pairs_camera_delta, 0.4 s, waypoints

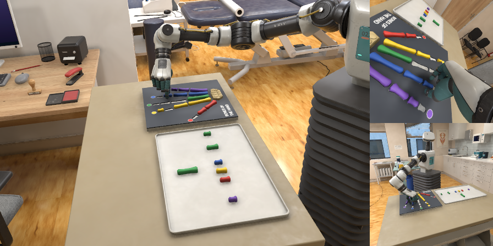R -70 -121 1405, 5 85 52, -7 53 -85, 14, tips 15 27 125, 15 69 125, 6 44 70, -10 41 62, -22 40 56. Base. Camera 1458, -6 -85 -52

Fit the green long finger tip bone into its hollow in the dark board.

position x=+6 y=-9 z=-28 rotation rx=+0.1 ry=-0.9 rz=-0.1 grip=-12 thumb thumb_x=+1 thumb_y=+7 thumb_z=-2 index index_x=+0 index_y=-5 index_z=-1 middle middle_x=+0 middle_y=+0 middle_z=+2 ring ring_x=+0 ring_y=+0 ring_z=+2 little little_x=+1 little_y=-1 little_z=+1 | base forward=+0 left=+0 turn_left=+0.0
